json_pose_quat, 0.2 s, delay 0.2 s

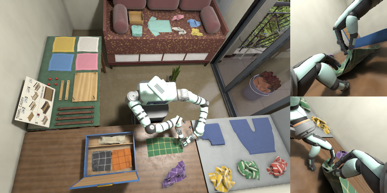R 433 208 79, 25 3 -97, 96 13 26, 0, tips 12 33 105, 20 42 105, 2 40 106. L 458 241 26, 6 -64 -77, -75 48 -45, 44, tips 13 -11 104, 18 -68 105, 3 -68 105. Base. Camera 718 -289 1580, -44 13 -89, 10 99 9
{"right": {"position": [0.433, 0.208, 0.079], "rotation": [0.085, 0.651, 0.748, 0.097], "gripper": 0.000, "thumb": [0.012, 0.033, 0.105], "index": [0.020, 0.042, 0.105], "middle": [0.002, 0.040, 0.106]}, "left": {"position": [0.458, 0.241, 0.026], "rotation": [0.117, 0.398, -0.851, 0.321], "gripper": 0.044, "thumb": [0.013, -0.011, 0.104], "index": [0.018, -0.068, 0.105], "middle": [0.003, -0.068, 0.105]}, "base": [0.000, 0.000, 0.000]}

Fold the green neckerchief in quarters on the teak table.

{"right": {"thumb": [0.014, 0.053, 0.097], "index": [0.017, 0.032, 0.101], "middle": [0.004, 0.034, 0.103]}, "left": {"position": [0.458, 0.219, 0.026]}}
